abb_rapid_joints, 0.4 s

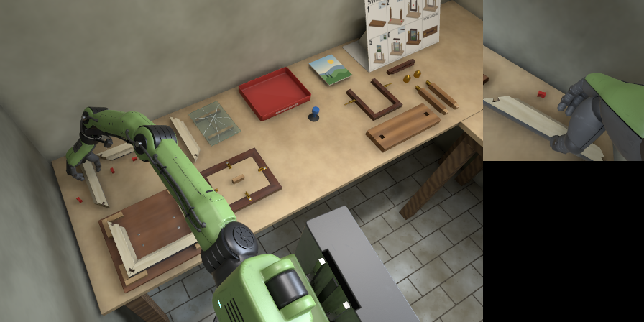R joints -52 102 39 58 100, 377 -694 879, -1 8 -100, 99 11 0, 42, tips 15 19 124, 24 75 126, 7 75 125, -10 40 66. Torso joints 601. Base. Camera 156 83 1922, -22 -50 -84, -92 39 1
MoveAbsJ [-52.1,101.7,39.4,58.1,99.5], vmax, fine, tool0;
g_MoveTo 41.7;
Set_thumb [14.7,18.6,124.1];
Set_index [24.1,75.1,125.7];
Set_middle [6.5,75.4,125.3];
Set_ring [-10.2,40.2,65.6];
Set_torso [601.4];
Set_base [0.0,0.0,0.0];

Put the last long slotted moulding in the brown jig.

MoveAbsJ [-52.1,101.3,40.7,56.2,98.6], vmax, fine, tool0;
g_MoveTo 42.1;
Set_thumb [14.9,18.5,124.1];
Set_index [24.1,75.3,125.7];
Set_middle [6.5,75.5,125.2];
Set_ring [-10.2,40.9,65.0];
Set_base [0.2,0.0,0.0];
